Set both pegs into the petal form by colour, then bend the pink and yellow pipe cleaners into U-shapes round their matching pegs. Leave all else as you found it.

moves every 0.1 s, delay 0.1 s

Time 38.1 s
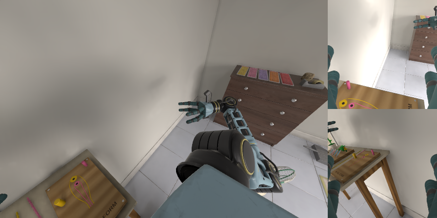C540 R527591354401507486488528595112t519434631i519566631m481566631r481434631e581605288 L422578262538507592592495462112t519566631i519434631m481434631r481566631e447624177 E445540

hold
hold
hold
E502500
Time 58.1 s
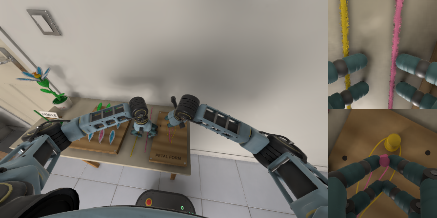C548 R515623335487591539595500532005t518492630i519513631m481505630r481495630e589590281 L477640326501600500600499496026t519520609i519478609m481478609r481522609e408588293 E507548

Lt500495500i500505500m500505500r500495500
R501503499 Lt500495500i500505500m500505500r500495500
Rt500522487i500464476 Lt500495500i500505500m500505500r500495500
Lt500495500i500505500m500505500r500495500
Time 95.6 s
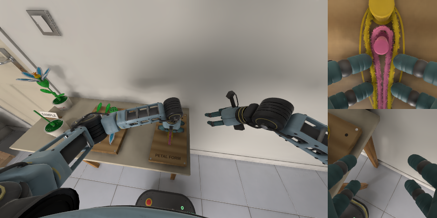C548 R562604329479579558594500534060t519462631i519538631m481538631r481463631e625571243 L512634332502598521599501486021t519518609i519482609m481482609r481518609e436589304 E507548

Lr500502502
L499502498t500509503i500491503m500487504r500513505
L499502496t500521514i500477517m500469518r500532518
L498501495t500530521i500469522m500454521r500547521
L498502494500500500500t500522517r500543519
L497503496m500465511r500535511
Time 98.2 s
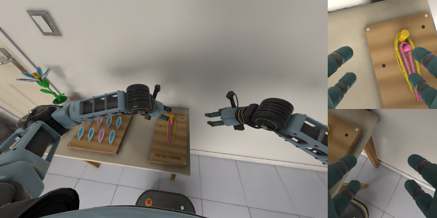C548 R562604329479579558594500534060t519462631i519538631m481538631r481463631e626571243 L493603337524583551591499459068t519542628i519458628m481458627r481543628e405574298 E507548

L488491502506505498500
hold
hold
L499499499501500500500
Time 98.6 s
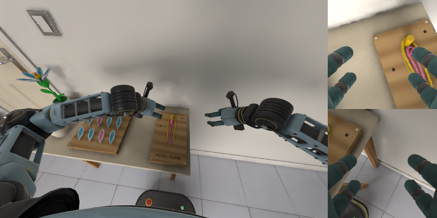C548 R562604329479579558594500534060t519462631i519538631m481538631r481463631e626571243 L490600338529578555589500453068t519542628i519458628m481458627r481543628e400573295 E507548

hold
hold
hold
hold
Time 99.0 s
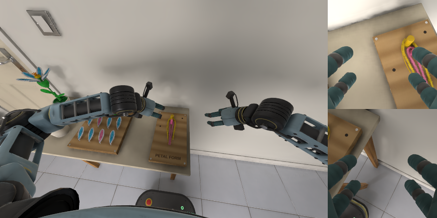C548 R562604329479579558594500534060t519462631i519538631m481538631r481463631e626571243 L490600338529578556589500453068t519542628i519458628m481458627r481543628e400573295 E507548

hold
hold
hold
hold
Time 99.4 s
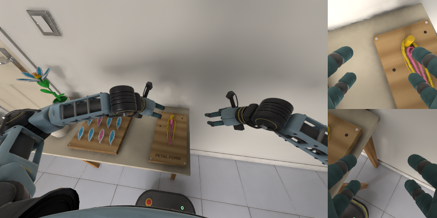C548 R562604329479579558594500534060t519462631i519538631m481538631r481463631e626571243 L490600338529578556589500454068t519542628i519458628m481458627r481543628e400573295 E507548

hold
hold
hold
hold
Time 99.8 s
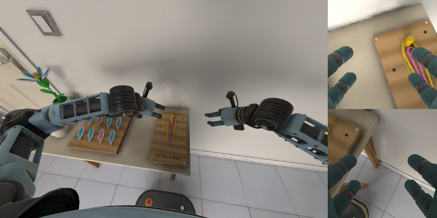C548 R562604329479579558594500534060t519462631i519538631m481538631r481463631e626571243 L490600338529578556589500454068t519542628i519458628m481458627r481543628e400573295 E507548

done
